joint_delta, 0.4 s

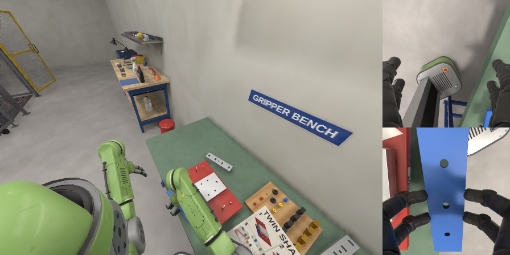R joints -55 -12 71 41 137 124 39, 332 161 107, 0 1 -100, -88 47 0, 45, tips 18 -31 133, 18 30 133, -18 30 133, -18 -31 132. L joints 45 -35 82 67 116 152 -139, 325 444 174, 0 0 -100, 87 -50 0, 126, tips 18 74 147, 18 -74 147, -18 -74 147, -18 74 147. Torso joints 772. Base. Camera 112 30 829, 72 25 -64, 33 -94 0

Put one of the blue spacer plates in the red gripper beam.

R568614572346460557066485t500505499i500491497m500490496r500510497 L500500499500500500501500 B500500500
